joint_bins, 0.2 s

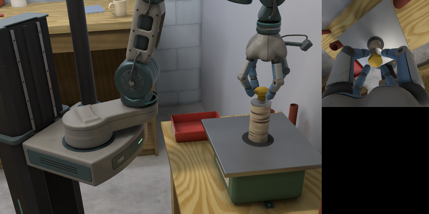R joints -52 37 7 95 -1 78 151, 503 227 311, 0 0 -100, -70 -71 0, 50, tips 0 -34 157, 34 0 158, 0 34 157, -34 0 158. Torso joints 569. Base. Camera 675 -702 712, -42 79 -44, 89 45 -4

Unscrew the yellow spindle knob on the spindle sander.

128 128 127 129 128 127 126 67 128 131 128 123 128 128 128 125 128 132 128 128 128 128 128 128
